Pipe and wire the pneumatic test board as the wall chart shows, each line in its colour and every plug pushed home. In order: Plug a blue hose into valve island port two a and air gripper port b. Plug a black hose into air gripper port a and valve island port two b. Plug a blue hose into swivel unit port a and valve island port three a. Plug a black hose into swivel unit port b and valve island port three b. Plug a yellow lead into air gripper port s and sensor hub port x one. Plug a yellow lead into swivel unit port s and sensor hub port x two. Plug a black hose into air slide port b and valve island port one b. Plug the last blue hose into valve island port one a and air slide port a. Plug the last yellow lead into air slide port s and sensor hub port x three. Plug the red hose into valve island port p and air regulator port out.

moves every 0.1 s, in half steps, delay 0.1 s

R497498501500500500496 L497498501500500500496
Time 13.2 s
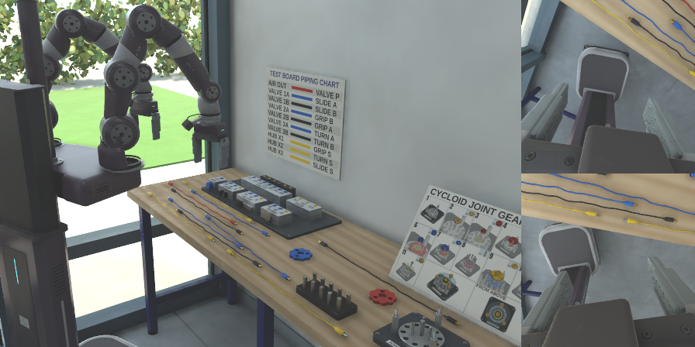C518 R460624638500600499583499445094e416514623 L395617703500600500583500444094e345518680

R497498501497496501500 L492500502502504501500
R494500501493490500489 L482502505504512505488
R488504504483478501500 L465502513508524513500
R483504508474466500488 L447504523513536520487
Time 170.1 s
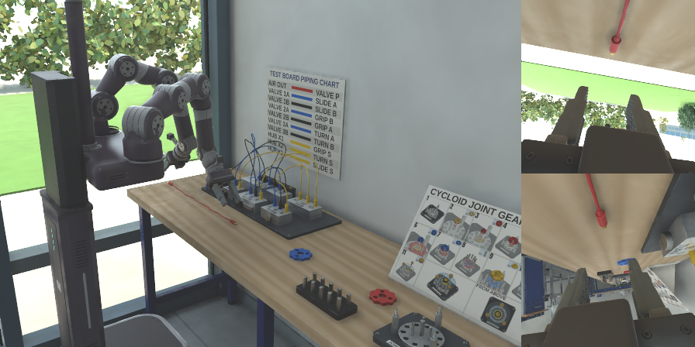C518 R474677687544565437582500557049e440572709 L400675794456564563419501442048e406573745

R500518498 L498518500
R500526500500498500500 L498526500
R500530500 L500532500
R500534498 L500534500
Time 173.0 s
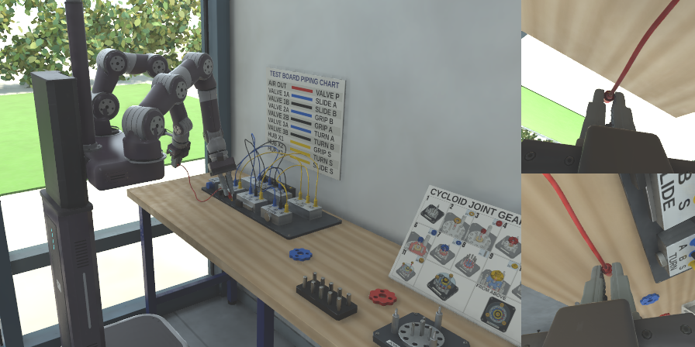C518 R471671700525593474593484532011e444553698 L408669791480587545440525424012e397559746

R491442541551516509500 L527442489485476456500
R484454548550512513500 L538456484482478457500
R478468557548512512500 L551470480478484459500
R473486560544512513500 L560488478477490464500
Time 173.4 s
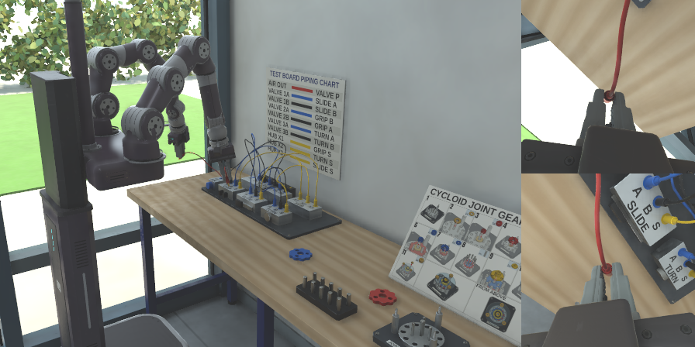C518 R467659712516598512598483512011e443538685 L416658787507595530465531411012e388543747

R467498558538514514500e489512485 L562502476478494471500
R468502555534514513500e486520489 L559508480481498475500
R470504545529516510500e485520495 L551508482484500480500e532494533
R475502540525518509500e486518499 L545508481485498483500
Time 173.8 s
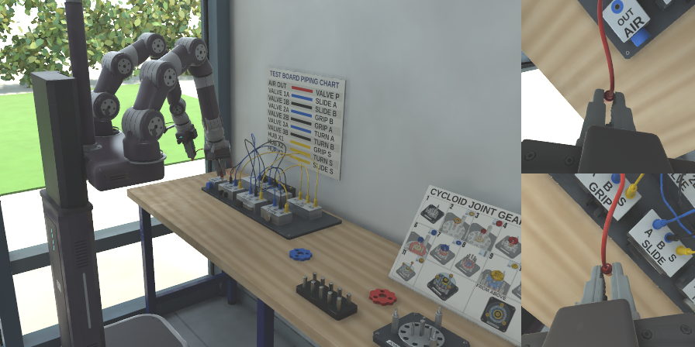C518 R461659723510594533599490500011e440540683 L428659784522596518472524407012e395540754

R476502538523520509500e485520501 L544508475481498482500
R476500538527524508500e483520504 L556510479480498479500
R477504540529530506500 L570516488478498477500
R488504526524532503500 L581518505479496475500
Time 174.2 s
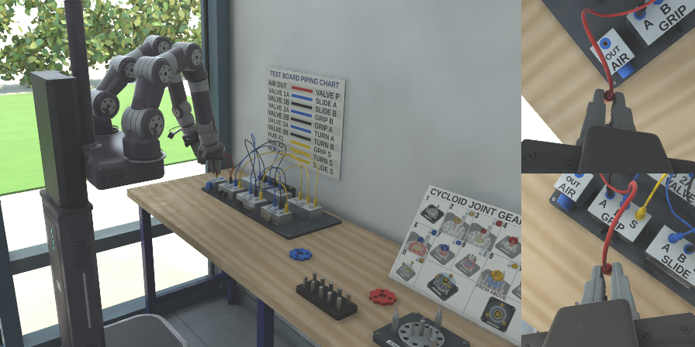C518 R456660733513586550597498478011e435545684 L441662780536593504477513404012e401545760

R499504504518530502500 L587520525481492473500
R506502489515528499500 L592520540483492472500
R510502482511526496500 L594520547485492472500
R513502476508524493500 L593520544487492475500
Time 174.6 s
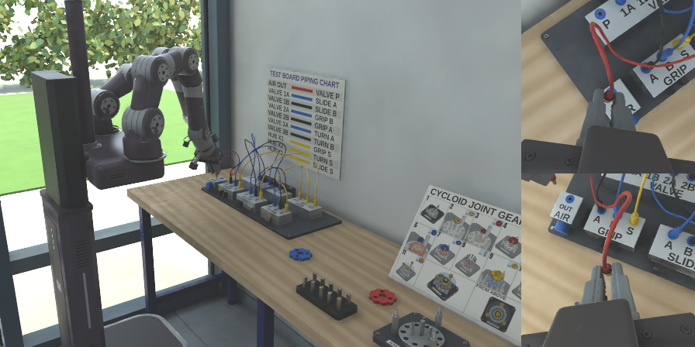C518 R456661733523580555591502459011e433548684 L459667786551586495483504402012e405555765

R516504471506520493500 L589518535490494478500
R522502464505514495500 L583514516496496483500
R528500457503508497500 L577512496498498489500
R533500452 L573508483
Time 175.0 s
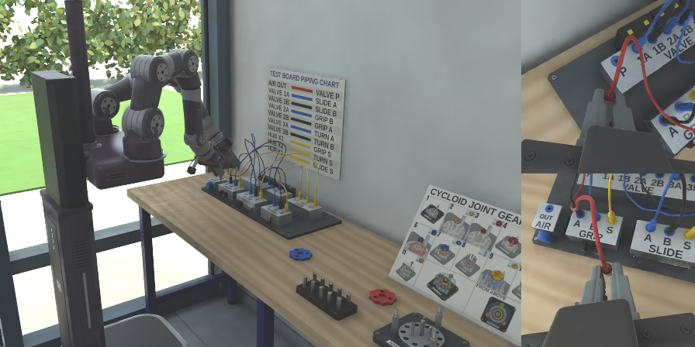C518 R461662726533577555585500448011e433549683 L477671792562578491486500401012e410570768

R535500452 L569508476
R527500461 L554506479
R516500473 L534502487
R507498487 L516498493
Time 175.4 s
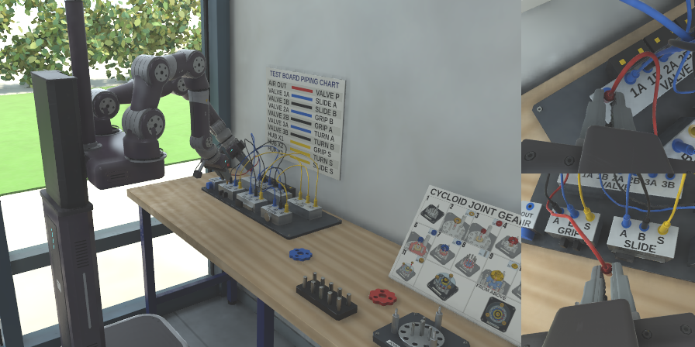C518 R467662717534577555585500447011e439549677 L490673788563577491486500401012e416578764

R501498496 L505498497
hold
hold
L500508498
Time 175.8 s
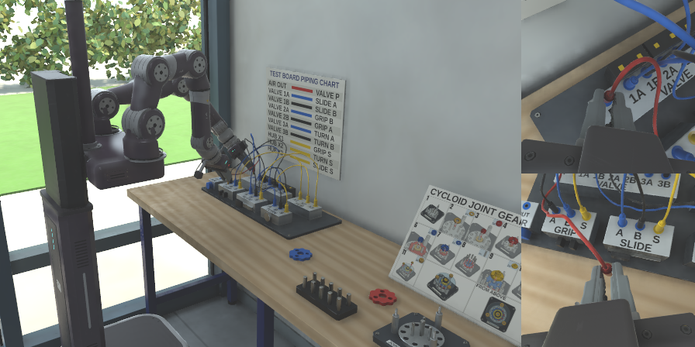C518 R468662716534577554585500447011e440549676 L492673787563577491486500401012e417579763

L501518496502500498500
L499520496
L498514498
L498512500
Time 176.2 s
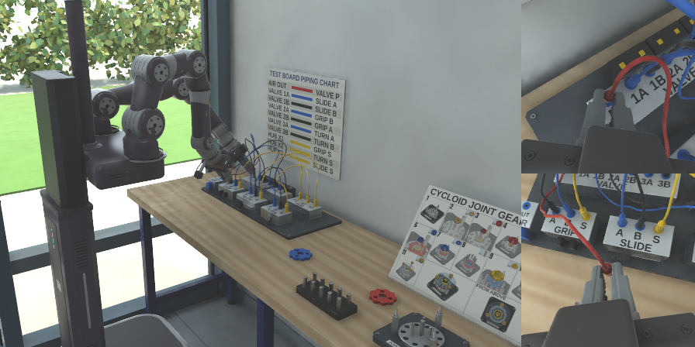C518 R468662716534577554585500447011e440549676 L492677787564577492486501401012e417582763

L498514500
L498512500
hold
hold
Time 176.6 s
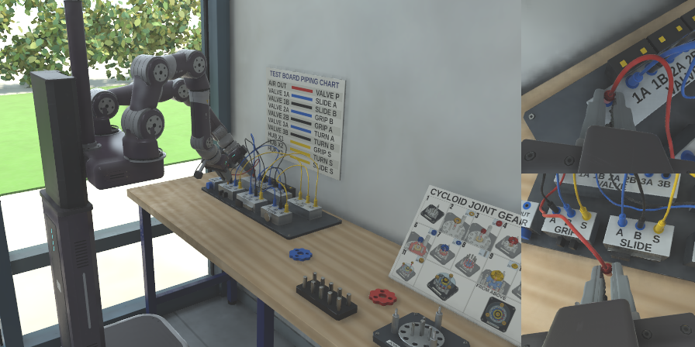C518 R468662716534577555585500447011e441549676 L492678787564576492486501401012e417584763

hold
L496516499
L494524499
L492528500
L492530500
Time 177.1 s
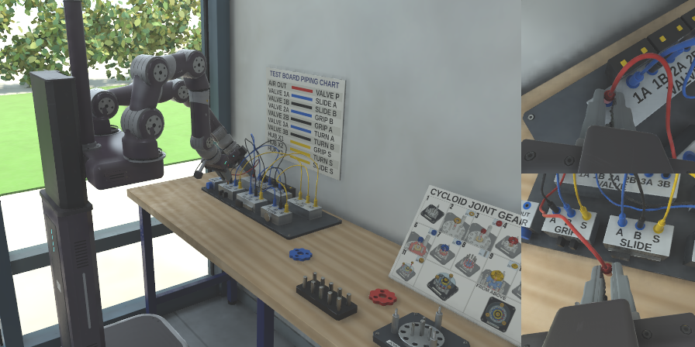C518 R468662716534577555585500447011e441549676 L492680787565575492486501401012e417585764

L494524499
L494522499
L496514499
L498504498
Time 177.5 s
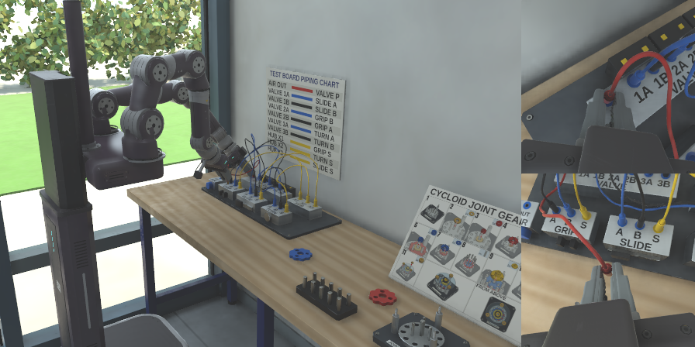C518 R468662716534577555585500447011e441549676 L492680787566575491486501401012e417587764

L498502498
hold
hold
hold
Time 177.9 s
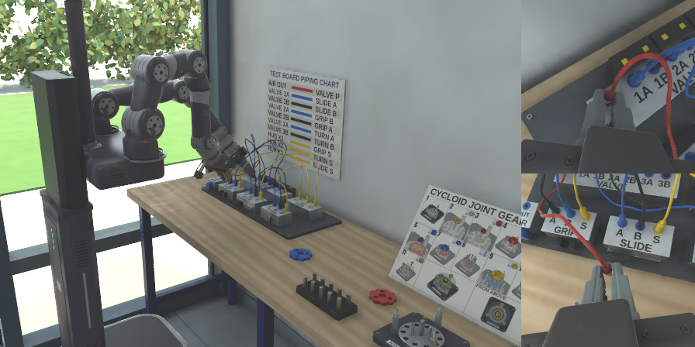C518 R468662717534577555585500447011e441549676 L492680787564576492486501401012e417586763

L496502499500500502510
L496502499500500502507
hold
hold
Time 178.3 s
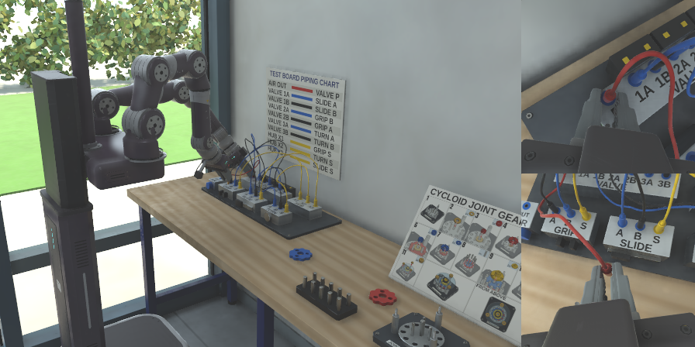C518 R468662717534577554585500447011e440549676 L492681787564577492486500401019e417586763

L497494497
R498498498503500503500 L494486499
R501500496509500506500 L487474501
R503500497518500510500 L470458508
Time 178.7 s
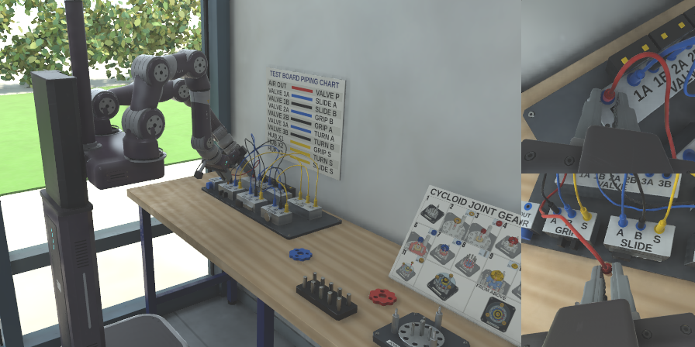C518 R468662716533576556585502447011e441549676 L491679787564577492486501401019e417584763

R502500500523500515500 L453446519
R494504517525500518500 L440452532500500500500
R486506538525500516500 L429466544
R479508561523500515500 L424476549500498500500
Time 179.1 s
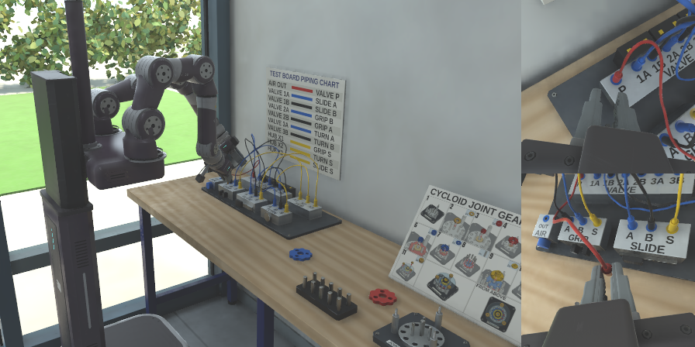C518 R467663719524569568583521449011e447553674 L481669793564577492487501401019e412573767

R473510578520500512500 L419478546500494500500
R472512584516498510500 L416480529498486500500
R470512582514498509500 L412480510498478500500
R468508581 L408478491500470500500
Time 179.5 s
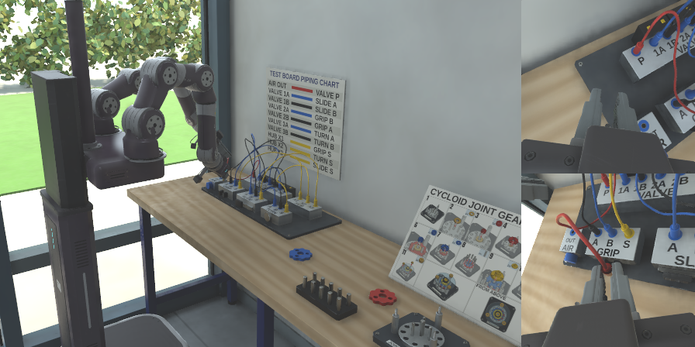C518 R462666736518561577581535453011e446561682 L463664801565576497495501400019e402564773

R468506585500500500500 L401478477500464502500
R468506583495500495500 L399478474500462502500
R471508580491500494500 L405480476500462502500
R476508577488500491500 L413482477500466502500
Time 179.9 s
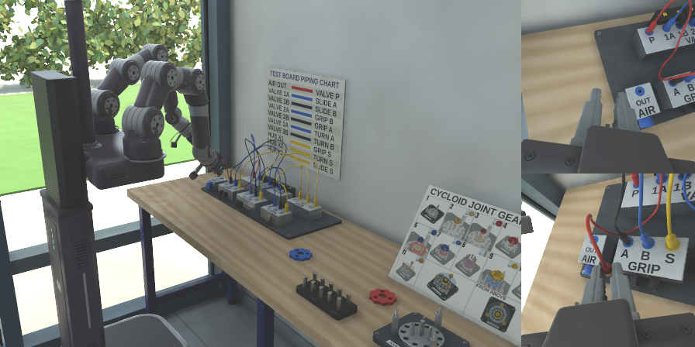C518 R456668755518561577581534453011e438566693 L442660797563576514522500402019e393552771

R483508572484500488500 L425486480500472502500
R494510564481502486500 L448490485500480502500
R506512557477502485500 L471494490500488500500
R514512550473500482500
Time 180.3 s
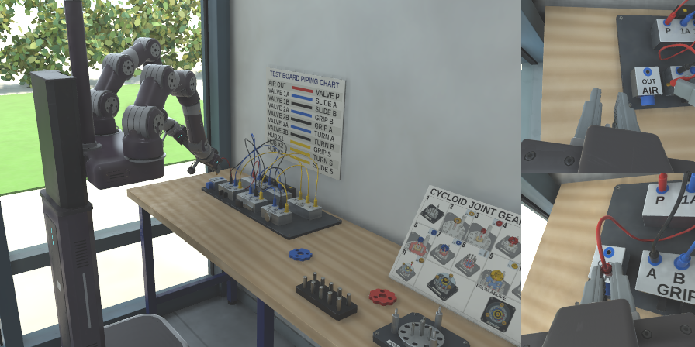C518 R454671770525569568584520449011e430569701 L428657794560576526540500408019e387546768

R515512544475498482500 L497498497
R510508531482498488500
R504504517487500493500
R499500506
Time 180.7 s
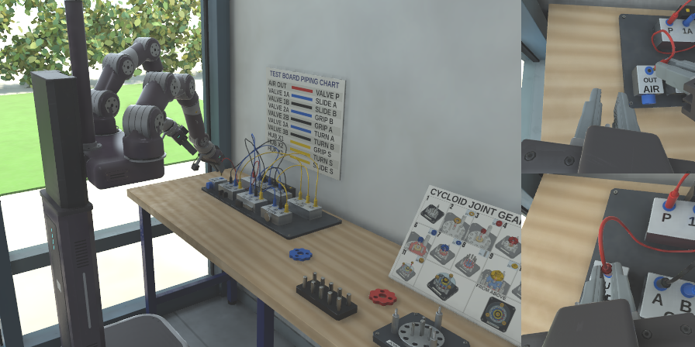C518 R458674779533576556585502447011e428573708 L427657794559576526541500409019e386545768

R498498500498500498500
hold
hold
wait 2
R498498498 L501498496
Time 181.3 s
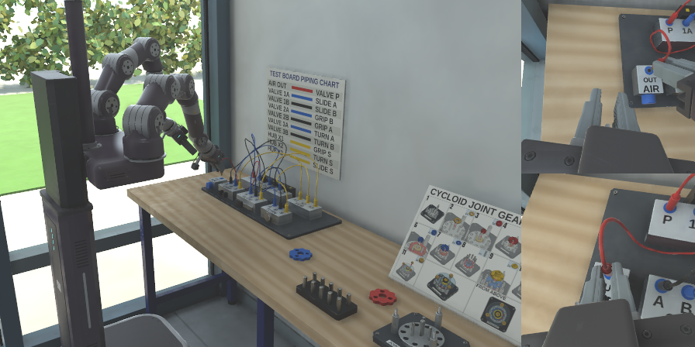C518 R458674780534577555585500447011e427573710 L427657794559576526541500409019e386545768

hold
hold
hold
R500508498
R500516498
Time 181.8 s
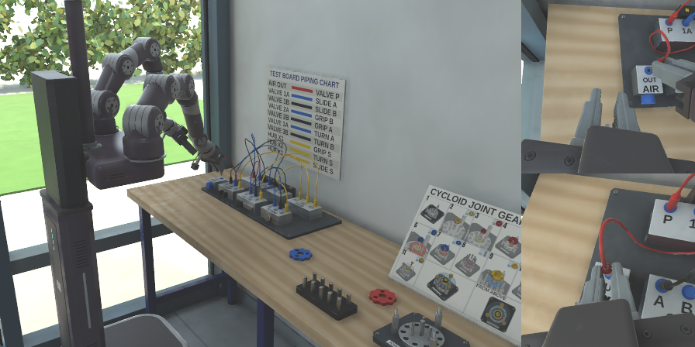C518 R458674780534577555585500447011e427573710 L427657793559576526541500409019e387545768

R500516498
R500514498
R498514498
R499512496
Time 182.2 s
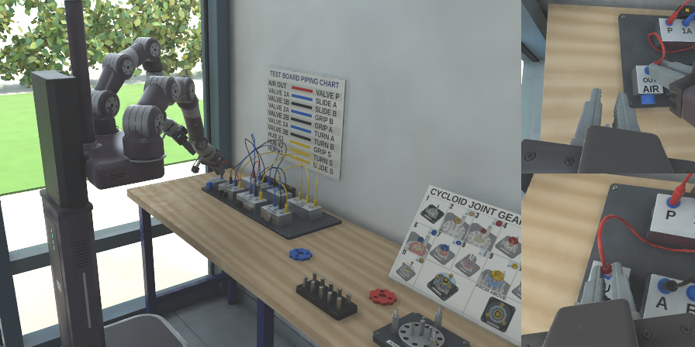C518 R458678780534577555585500447011e427576710 L427657793559576526541500409019e387545768

R499510496498500500500
hold
hold
hold
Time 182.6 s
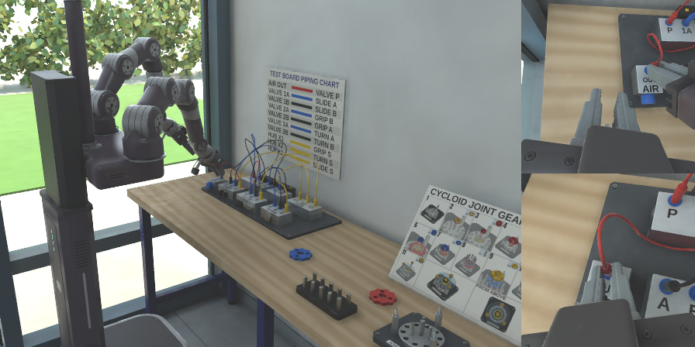C518 R458679780535576555585499447011e427578711 L427657793559576526541500409019e387545768

R499514494
R498522491
R496526489
R496530489
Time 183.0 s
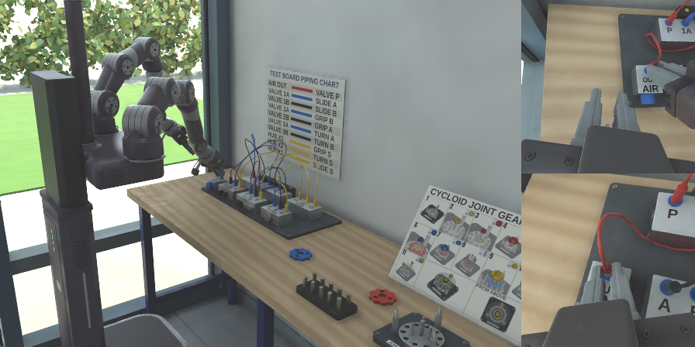C518 R458680780535575556585499447011e427579711 L427657793559576526541500409019e387545768

hold
hold
R499510494
R499502494
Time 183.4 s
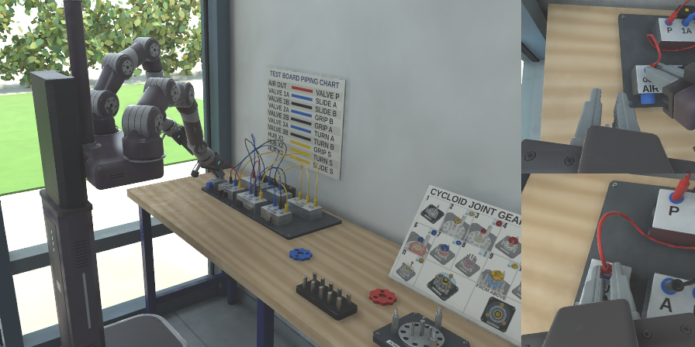C518 R458681780536575556585499447011e427580711 L427657793559576526541500409019e387545768

R499500494
hold
hold
R499500494500500502510
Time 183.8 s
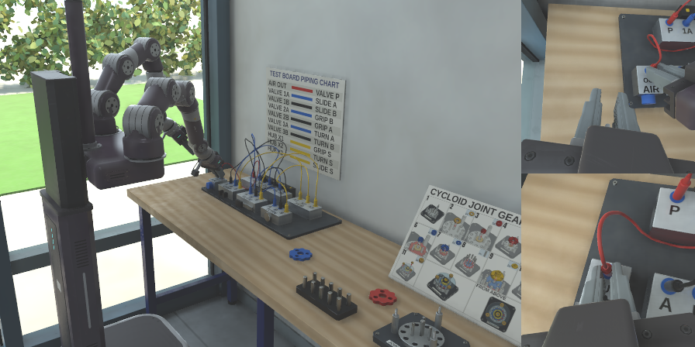C518 R458681780535576555585499447011e427579711 L427657794559576526541500409019e387545768

R499500494498500502508
R499498496
R500496498500500500500
R497490493 L502498490500500500506
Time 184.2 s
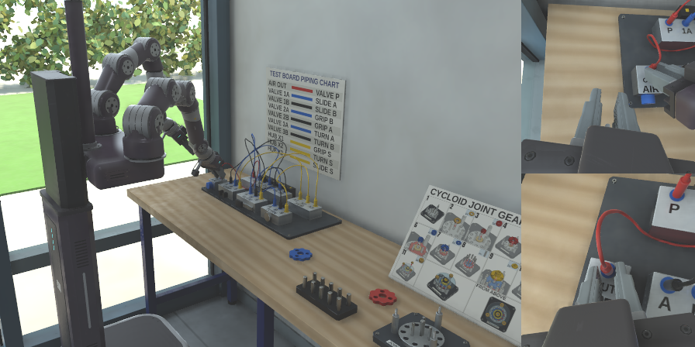C518 R458682780534577554585499447019e427579711 L427657793559576526541500409019e387545768

R494476489 L509500475
R487458477 L520502453502498498513
R478446459 L531506429503498497500
R478446440500502500505 L542508411503498495515
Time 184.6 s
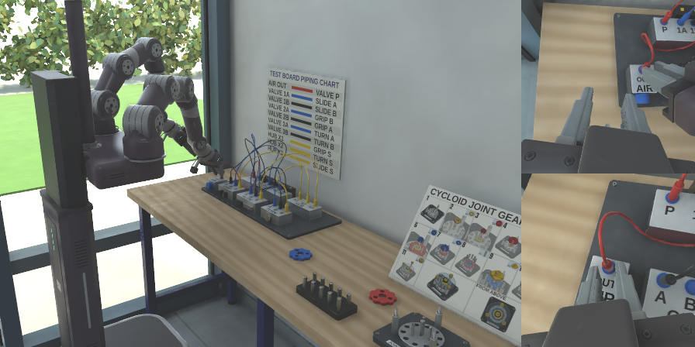C518 R456677777534577554585499447019e426574709 L430658789560576527541500409038e390546765

R484458421500504498500 L545510403503498495500
R503474409500504498511 L544510399503498495515
R522480407503508497500 L553512397503498495500
R538482410502512492511 L557516394505498497520
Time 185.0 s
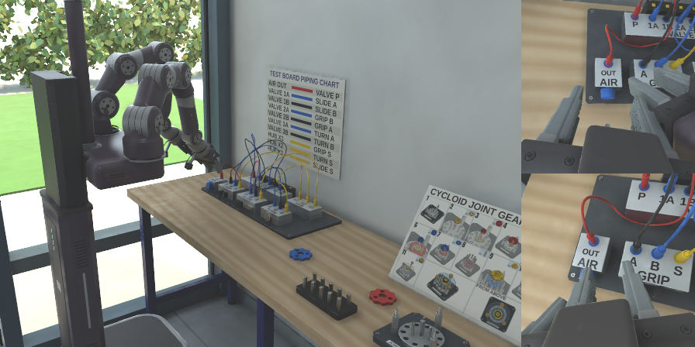C518 R454669760534576555584501447034e426561701 L438659769562572529543499410062e404549753

R543484413500514490500 L559516396507500497500
R494498507500500500516 L494498507500500500500
hold
hold
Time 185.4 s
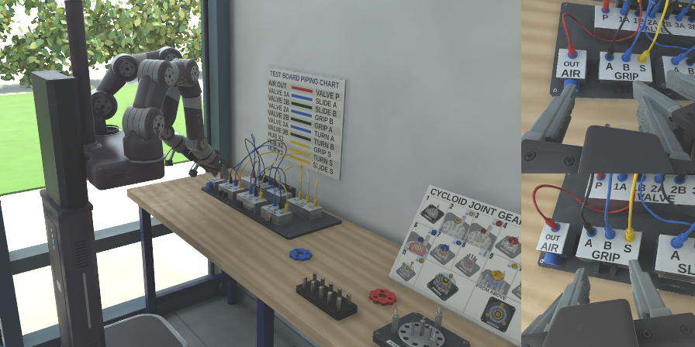C518 R459668748533575558584505445055e431559696 L441660759563571532546498411080e409551744

hold
R496496499498500498500 L512496490
L512496490500502500489
hold
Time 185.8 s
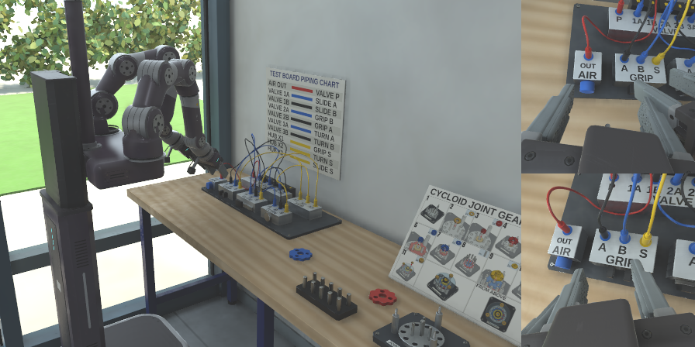C518 R459669749534576555583503444054e430559696 L441661760562572531546499411080e409551744

hold
R495498493 L504498501501504496512
R501496478 L502496500501506496500
R507494457 L500494500503508497500
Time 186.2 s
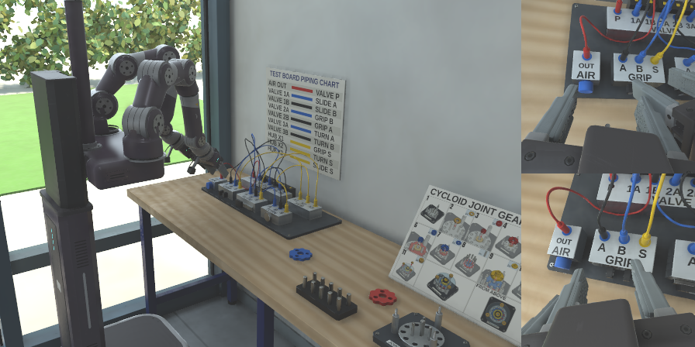C518 R459668748535576555583503444055e430559696 L441661760563572530545499411078e409551744

R514494433 L493494505503512497500
R524492423500504498500 L487494505503514497500
R532492419501508496511 L485492505503514497503
R541490415501516494500 L487494501503512497500
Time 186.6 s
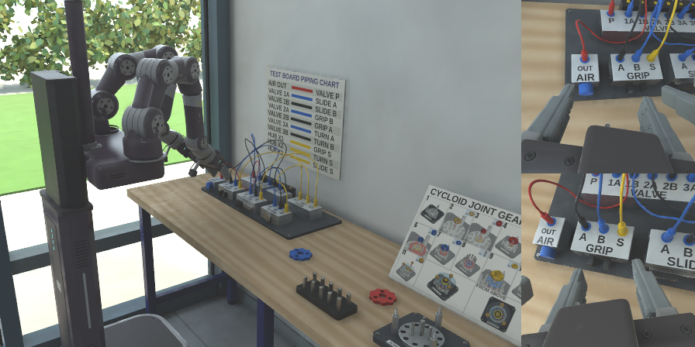C518 R462667736535576555582503443057e434556690 L439660761567570526537500407079e406551749

R548490408504522493523 L490496500501510496505
R553492405504526493500 L492498498500508498500
R555492405504528491510 L495500497500506500505
R554490409504530491500 L497500495500506500500
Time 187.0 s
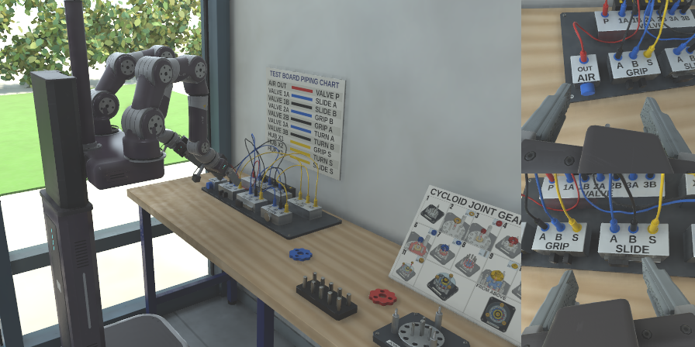C518 R473665714548572550572501430090e443554680 L437659761570568521529501404092e403552754

R550490419504528493504 L497500495500504500500
R536492438501520494500 L497500497500502500500
R522496462501512494500 L497500497500502500500
R510498482
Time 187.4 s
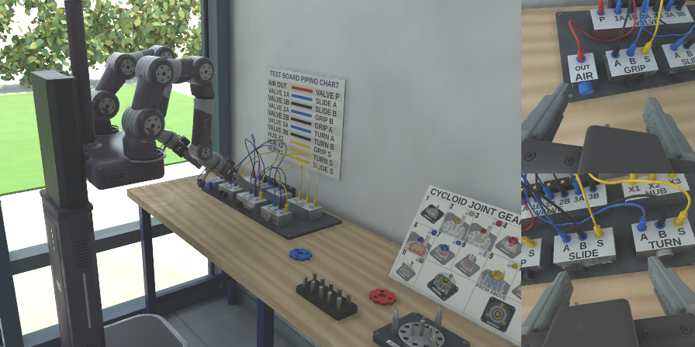C518 R482663700558569544560500420094e447554674 L437659760571568520526501403092e402552755

hold
R500498498498502500500
hold
hold
